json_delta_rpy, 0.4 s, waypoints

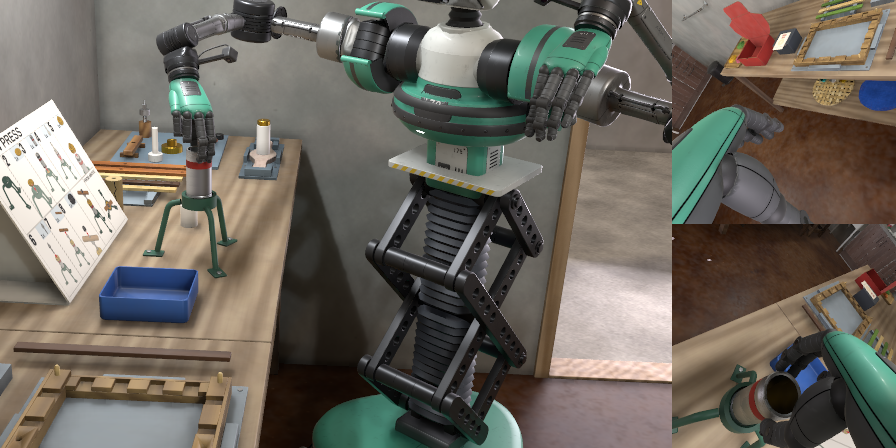R 492 -282 1021, 0 -1 -100, 44 90 0, 52, tips 15 13 124, 24 80 125, 7 80 125, -10 40 66, -21 40 59. L 417 397 1198, 0 0 -100, -100 0 0, 96, tips 15 12 123, 21 -106 124, 4 -106 125, -13 -107 122, -28 -104 102. Base. Camera 1531 911 1472, -73 -59 -35, -65 76 5

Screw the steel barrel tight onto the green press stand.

{"right": {"position": {"x": -0.5, "y": 1.4, "z": -0.5}, "rotation": {"roll": -0.1, "pitch": 0.1, "yaw": 52.2}, "grip": 0.55, "thumb": {"thumb_x": -0.2, "thumb_y": -0.1, "thumb_z": 0.0}, "index": {"index_x": 0.0, "index_y": -0.1, "index_z": 0.0}, "middle": {"middle_x": 0.0, "middle_y": -0.1, "middle_z": 0.0}, "ring": {"ring_x": 0.0, "ring_y": 0.1, "ring_z": -1.2}, "little": {"little_x": -0.2, "little_y": 0.1, "little_z": -0.2}}, "left": {"position": {"x": 0.4, "y": 0.1, "z": -0.2}, "rotation": {"roll": 0.1, "pitch": 0.2, "yaw": 0.0}}, "base": {"forward": 0.1, "left": 0.1, "turn_left": 0.0}}
